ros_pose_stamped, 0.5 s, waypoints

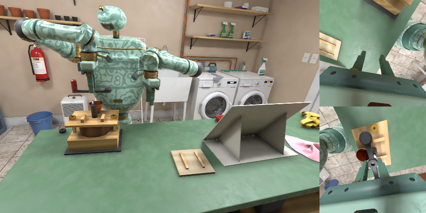R 468 -82 269, 0 0 -100, 100 1 0, 27. L 430 177 195, 0 0 -100, -97 -24 0, 40. Base. Camera 1195 81 493, -90 18 -39, 17 98 6
right_pose: {position: {x: 0.4683, y: -0.0819, z: 0.2691}, orientation: {x: 0.705, y: 0.710, z: -0.002, w: 0.001}}
right_gripper: {position: 0.0275}
left_pose: {position: {x: 0.4300, y: 0.1770, z: 0.1946}, orientation: {x: -0.788, y: 0.616, z: 0.000, w: 0.002}}
left_gripper: {position: 0.0404}
base: {forward: 0.0000, left: 0.0000, turn_left: 0.000}

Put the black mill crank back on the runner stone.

right_pose: {position: {x: 0.4748, y: -0.0822, z: 0.2353}, orientation: {x: 0.706, y: 0.709, z: 0.000, w: -0.001}}
right_gripper: {position: 0.0004}
left_pose: {position: {x: 0.4300, y: 0.1769, z: 0.1946}, orientation: {x: -0.789, y: 0.614, z: -0.001, w: 0.003}}
base: {forward: 0.0003, left: -0.0007, turn_left: 0.000}
